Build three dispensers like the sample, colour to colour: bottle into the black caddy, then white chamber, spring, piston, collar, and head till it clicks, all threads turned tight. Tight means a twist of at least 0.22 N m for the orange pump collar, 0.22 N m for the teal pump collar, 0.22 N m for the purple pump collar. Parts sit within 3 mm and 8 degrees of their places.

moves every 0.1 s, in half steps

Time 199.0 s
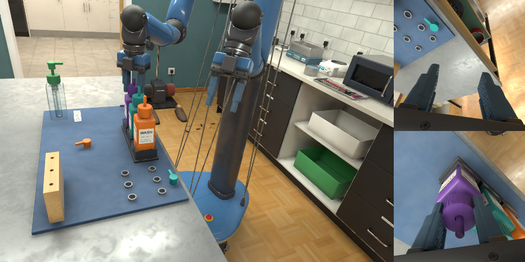C529 R455589466500600500593500464039e481550540 L521570409484591461592500461056e556563492

R500498500499618499500
R500500500500618500500
R501500499500618500500
R501500499500618500500
R500498500499618499500
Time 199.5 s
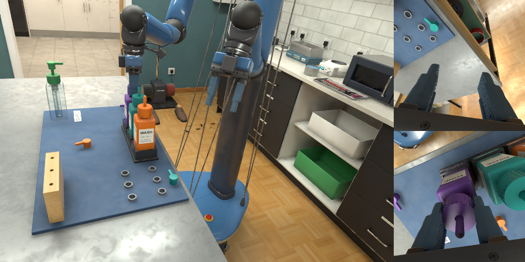C529 R455589466500600501520501402039e481550539 L521570409484591461592500461056e556563492

R500498500497618500500
R500500500499618501500
R501500499500618500500
R501500499500618500500
R500498500499614501500
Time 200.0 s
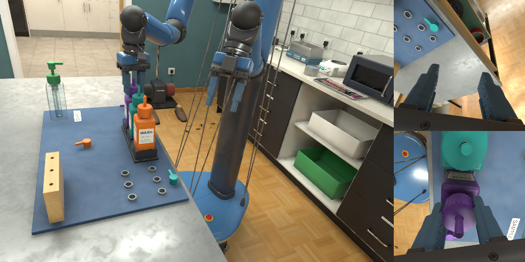C529 R455589466500600501421501439039e481550539 L521570409484591461592500461056e556563492

R500498500499608501500
R500500500500588500511
R500500500500558500500
R500500500499514501500
R500500500499466501500
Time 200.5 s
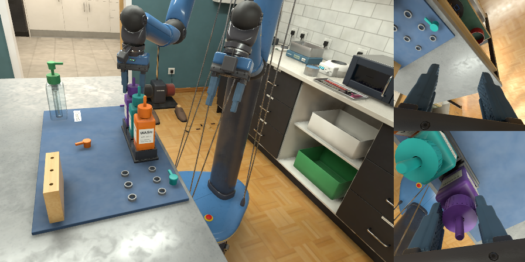C529 R455589466500600500400500494050e481550539 L521570409484591461592500461056e556563492

R501498501500426500500
R501498501500400500500
R500500500499386499500
R500500500500382500500
R500500500500382500500
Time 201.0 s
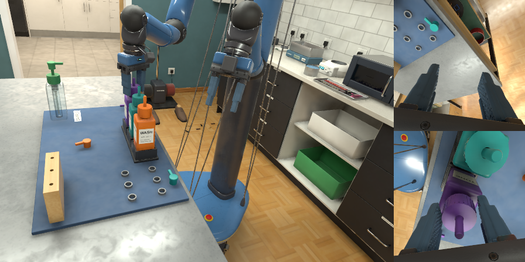C529 R455589466500600500450500413050e481550540 L521570409484591461592500461056e556563492

R500500500500382500500
R500500500500382500500
R500500500500382500500
R500500500500382500500
R500498500500382500500
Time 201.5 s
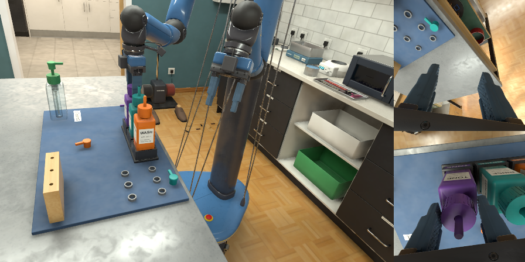C529 R455590466500600500547500411050e481550540 L522570409484591461592500461056e556563492

R500498500500382500500
R500500500500382500500
R501500501500382500500
R501500501500382500500
R500500500500382500500
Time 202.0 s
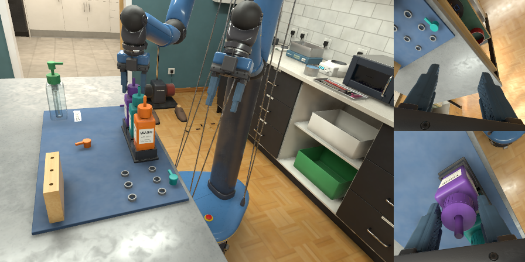C529 R455589466500600500600500503050e481550540 L521570409484591461592500461056e556563492

R500500500500382500500
R500498500500384500500
R500498500500384500500
R500500500500386500500
R500500503500392500500
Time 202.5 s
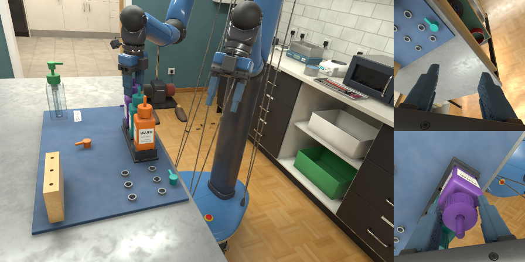C529 R455590466500600500534500594050e481550539 L521570409484591461592500461056e556563492

R501500501500414500486
R500500500500442500500
R500498500500468500500
hold
hold
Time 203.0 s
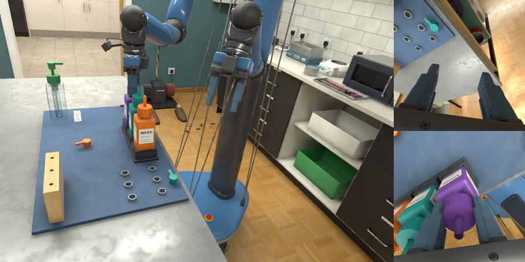C529 R455589466500600500496500600039e481550539 L521570409484591461592500461056e556563492

R500500500
R500500500499500501497
R500498500499500501497
R500498500500500500497
R500500500500500500497
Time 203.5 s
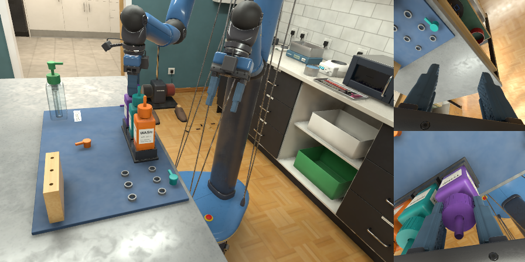C529 R455589466500600500496500600039e481550540 L522570409484591461592500461056e556563492

R500500500500500500497
R500498500500500500497
R500498500500508500497
R500500500500534500497
R500500500500564500500
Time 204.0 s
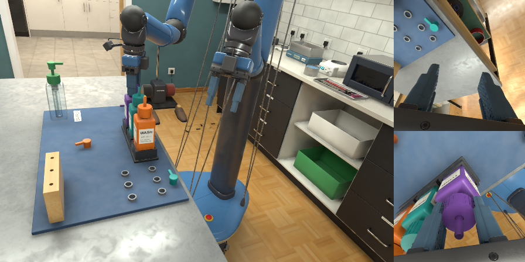C529 R455590466500600500514500599039e481550539 L522570409484591461592500461056e556563492

R500500500499592501500
R500500500500610500500
R500500500500616500500
R500500500500618500500
R500500500500618500497
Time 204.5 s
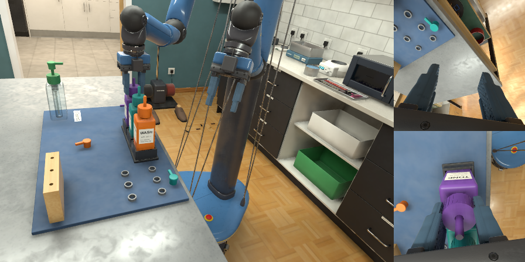C529 R455590466500600500593500538039e481550540 L521570409484591461592500461056e556563492

R500500500500618500497
R500500500500618500497
R501500501500618500500
R501498501500618500497
R500498500500618500497
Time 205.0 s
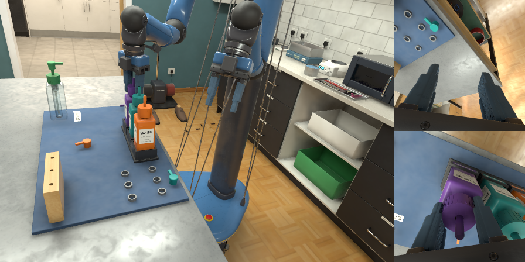C529 R455590466500600500582500442039e481550540 L521570409484591461592500461056e556563492

R500500500500618500500
R500500500500618500500
R501500501499618499500
R500498500499618499500
R501498499500618500500
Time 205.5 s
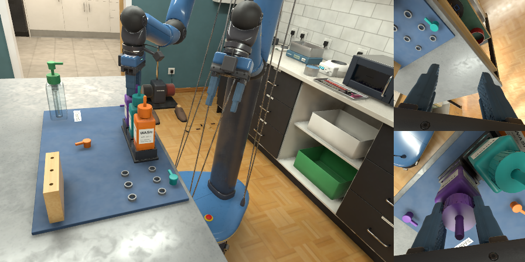C529 R455590467500600500474500403039e481550540 L521570409484591461592500461056e556563492

R501498499500618500500
R501500499499618499500
R500500500499618499500
R500500500500612500500
R500500500500596500511
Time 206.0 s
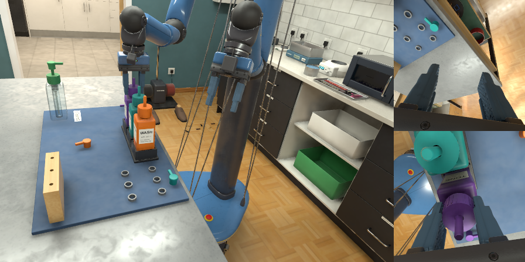C529 R455590466500600500405500468039e481550539 L521570409484591461592500461056e556563492

R501500501499568501500
R501500501499534501500
R500498500500486500500
R500498500500442500500
R500500500500408500500
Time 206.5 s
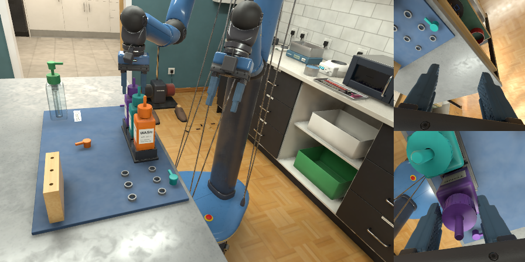C529 R455590466500600500402500479050e481550540 L522570409484591461592500461056e556563492

R500500500500388500500
R500500500500382500500
R500500500500382500500
R500500500500382500500
R500498500500382500500
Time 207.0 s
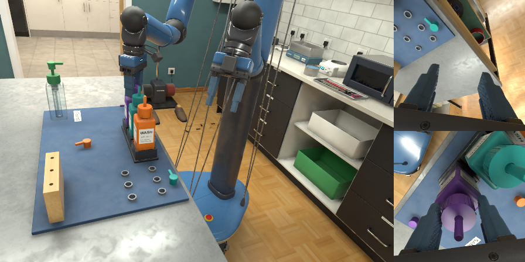C529 R455590466500600500484500401050e481550540 L521570409484591461592500461056e556563492

R500498500500382500500
R500500500500382500500
R501500501500382500500
R501500501500382500500
R500500500500382500500
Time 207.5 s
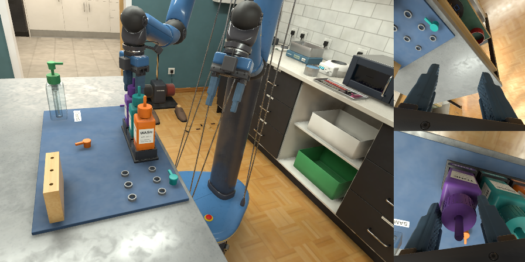C529 R455590466500600500581500442050e481550540 L521570409484591461592500461056e556563492

R500500500500382500500
R500498500500382500500
R500498500500382500500
R500500500500382500500
R500500500500382500500
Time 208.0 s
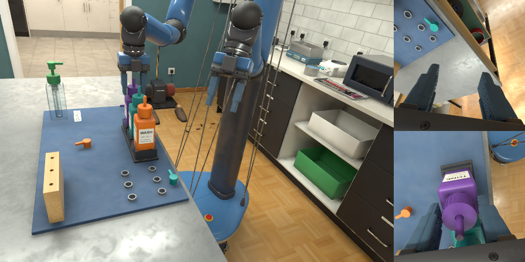C529 R455590466500600500593500538050e481550540 L521570409484591461592500461056e556563492

R500500500500382500500
R500500500500382500500
R501500501499382501500
R501498501499384501500
R500498500500390500500
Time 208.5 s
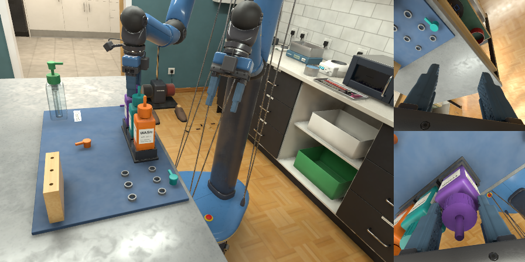C529 R455590466500600500497500600050e481550540 L521570409484591461592500461056e556563492

R500498500500404500483
R500500500500432500500
R500500500500458500500
R500500500500480500500
hold
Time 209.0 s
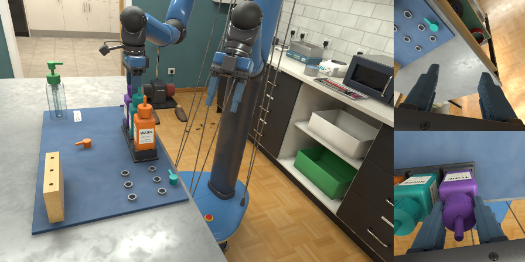C529 R455590466500600500452500588040e481550540 L521570409484591461592500461056e556563492

hold
R501500501500502500492
hold
R500500500
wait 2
R500500500500530500500
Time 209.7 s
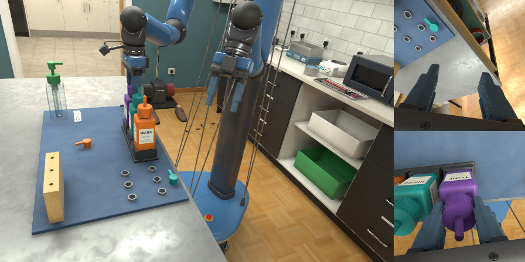C529 R455590466500600500453500588040e481550540 L521570409484591461592500461056e556563492

R500500500500564500500
R499500501500592500500
R500500500500608500500
R500500500501616501500
R500500500501618501500
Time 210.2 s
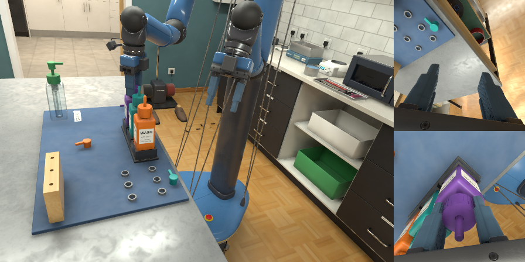C529 R455590466500600500536500593040e481550540 L521570409484591461592500461056e556563492

R500500500500618500500
R501500501500618500500
R501500501500618500500
R500500500500618497500
R500500500500618497500
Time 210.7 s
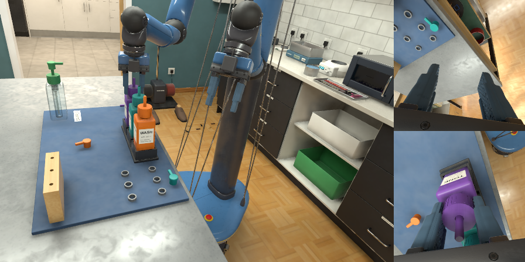C529 R455590466499600500598501519040e481550540 L521570409484591461592500461056e556563492

R501500499500618500500
R503500500500618500500
R500500500499618499500
R500500500499618499500
R501500499499616499500
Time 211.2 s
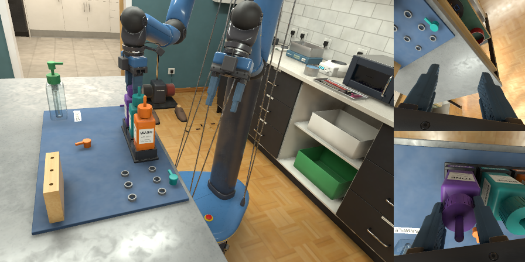C529 R455590467500600500552501414040e481550540 L521570409484591461592500461056e556563492

R501500499499610499500
R501500499499598499500
R501500499499568499500
R500500500497538500500
R500500500497526500500
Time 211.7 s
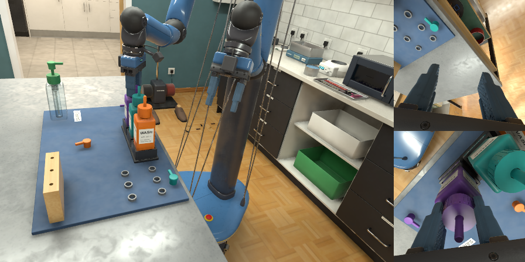C529 R455590467500600501482501402040e481550540 L521570409484591461592500461056e556563492

R501500499500524500500
R500500497500522500500
R500500500499522499500
R500500500497524500500
R500500500499524501500
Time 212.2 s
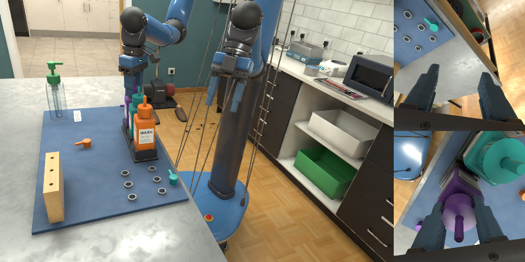C529 R455590467500600500462501407040e481550540 L521570409484591461592500461056e556563492

R500500500500494500500
hold
hold
hold
hold
R500500500500514500500
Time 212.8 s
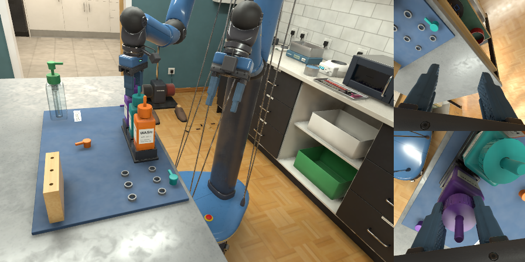C529 R455590467500600501462501407040e481550540 L522570409484591461592500461056e556563492

R500500500500526500500
R500500500500518500500
R500500500
hold
R500500500500506500500
R500500500500506500518
hold
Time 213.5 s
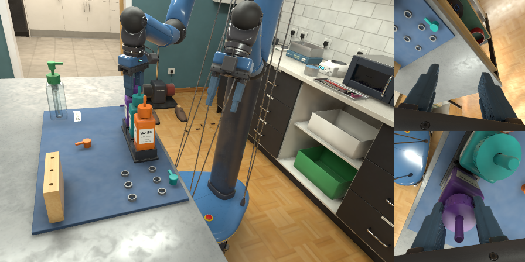C529 R455590466500600500453501412040e481550540 L522570409484591461592500461056e556563492

hold
hold
hold
hold
hold
hold
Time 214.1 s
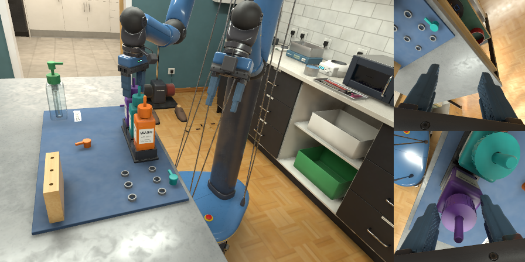C529 R455591466500600500451501413058e481550540 L521570409484591461592500461056e556563492

R497478503497490503500 L489522497501492499492
R490456504494478506500 L475548491503482500500
R470452512491456511500 L459574484506472500500
R451460522488436517500 L448594478506464500500
R440478530493424518500 L442604478504460499500
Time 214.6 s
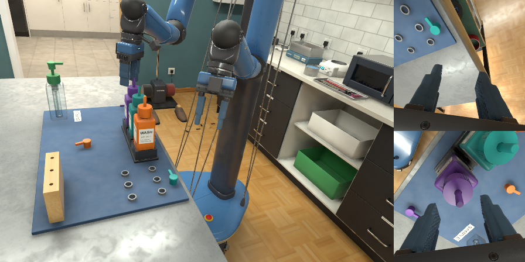C529 R449581469493599492481491402058e480551543 L513585405492592462598501480048e555562491

R437494535497418517500 L441606479504458499500
R438506537500418517500 L440604480506458500500
R441512537501418518500 L442600480504462502500
R443514538502418520500 L455580485503470500500
R447516537501422518500 L469556488503478500500
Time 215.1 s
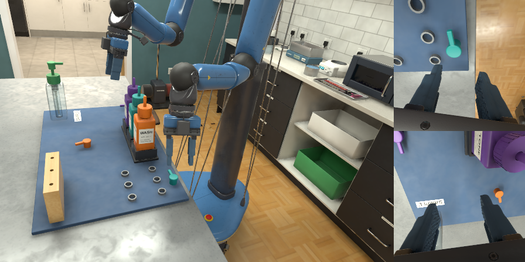C529 R434582478487598484550493414058e478555553 L499610401505594466599500514048e546561482

R460514530503438514500 L485528493501488501500
R471508522501456510500 L494508500
R486502511500476506500
hold
hold
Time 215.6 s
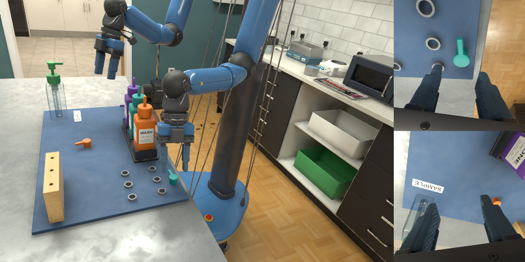C529 R426585484485597478582500442058e477557557 L496616400507594467598500521048e544560479

hold
R500500500
L500502500
L501514499500498500500
L502528496
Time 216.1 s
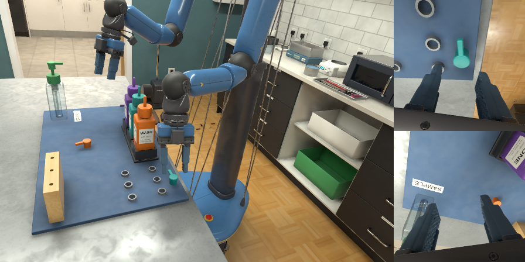C529 R426585484485597479582500442058e478557557 L496617399507594467598500522048e544560479

L502534493499498499500
L502534493497498500466
L500524497499500501500
L500512500
hold
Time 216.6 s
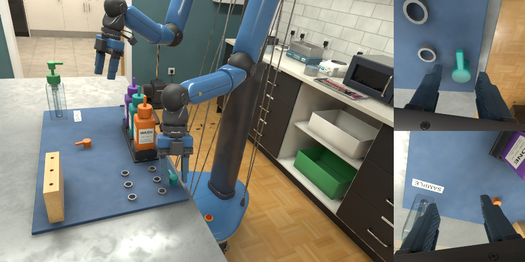C529 R426585484485597479582500442058e478557557 L496625398508594466597500522048e543560478

hold
hold
hold
hold
hold
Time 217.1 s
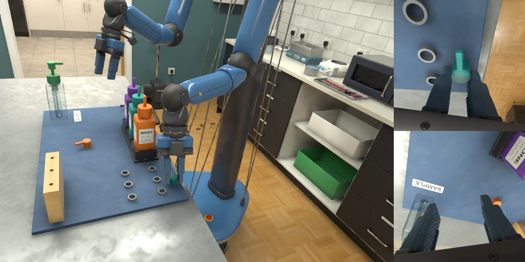C529 R426585484485597479582500442058e478557557 L496625398508594466597500522024e543560478

hold
hold
L500472503501510499500
L496440507501524499500
L487414529501544499500
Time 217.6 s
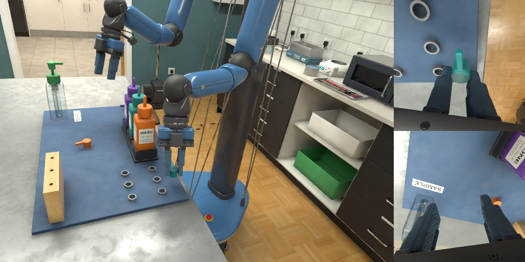C529 R425585484485597479582500442058e478557557 L496616399504594466600499510023e545560480

L479398556501562499500
L472394577504572499500
L468398588504574499500
L464404593503572497500
L458410592501572499500
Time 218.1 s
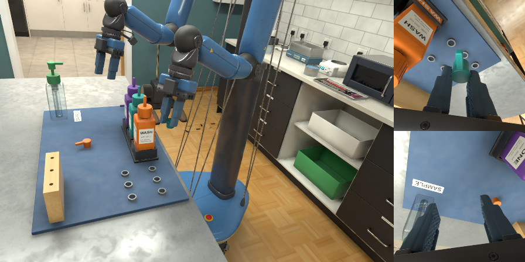C529 R426585484485597479582500442058e478557557 L488591419486595471588498452023e551562488

L446418594503574500500
L433424595504576502500
L415438590503576503500
L402454580501572504500
L410476562500558503500
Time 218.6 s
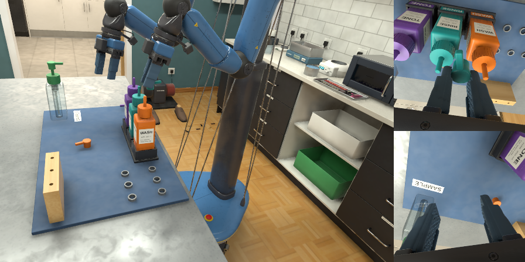C529 R426585484485597479582500442058e478557557 L466572445469594489532500405023e543561486

L431492541500540503500
L461498520500520503500
L487498507500508503500
hold
hold
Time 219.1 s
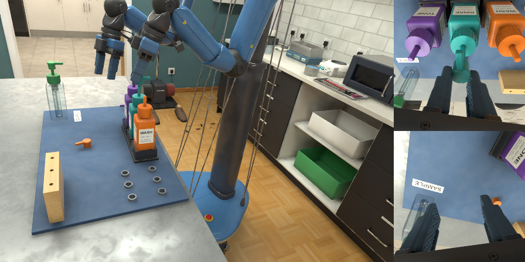C529 R426585484485597479582500442058e478557557 L459571449466594494518500402023e538560484

hold
hold
L499506499
L500512500501498499500
L500512500
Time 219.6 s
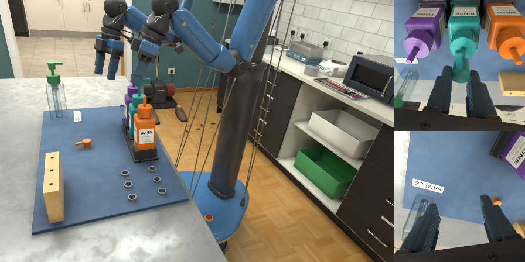C529 R425585484485597479582500442058e478557557 L459573449467594494519500402023e538560484

L500510500500500500500
L501508501
L501508501
L500510500
hold
hold
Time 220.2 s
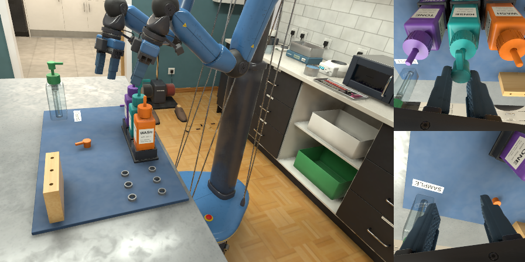C529 R426585484485597478582500442058e478557557 L459573449466594493519500402023e539560485

L500502500
L500496500
L499490499
L500486500
hold
